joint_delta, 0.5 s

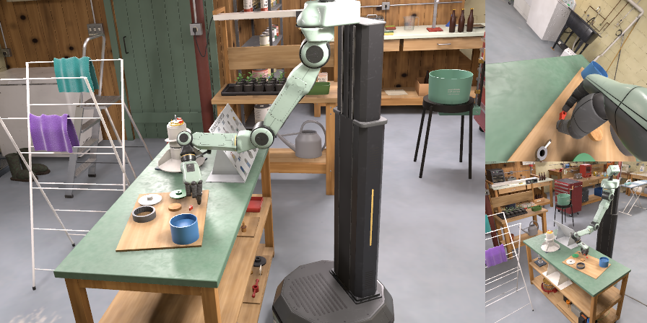R joints 26 27 66 38 -104 -103, 582 -116 29, 0 4 -100, 13 99 4, 10, tips 19 34 149, 21 75 150, 8 52 84, -13 49 75. Torso joints 704. Base. Camera 888 1737 982, -25 -89 -39, -95 30 -7

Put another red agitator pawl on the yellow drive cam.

R501500517504486511490t501508499i501494498m500501495r500501496 B500500500
